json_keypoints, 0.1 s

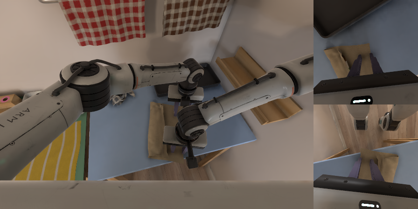R 302 -86 13, 2 0 -100, 13 99 0, 32. L 470 -109 13, -1 0 -100, -11 -99 0, 32. Base. Head 0 56. Camera 140 0 574, 56 0 -83, 0 -100 0
{"right": {"points": [299.7, -85.6, 133.3, 298.4, -111.5, 13.2, 305.0, -59.7, 13.4]}, "left": {"points": [471.4, -108.8, 133.2, 467.1, -134.7, 13.2, 472.6, -83.1, 13.1]}, "base": [0.0, 0.0, 0.000], "head": [0.000, 0.976]}

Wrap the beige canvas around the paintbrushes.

{"right": {"points": [300.8, -85.7, 130.4, 298.6, -109.5, 10.3, 304.7, -61.7, 10.4]}, "left": {"points": [470.6, -108.7, 129.2, 466.2, -133.1, 9.3, 471.4, -84.6, 9.2]}, "base": [-0.1, 0.0, 0.000]}
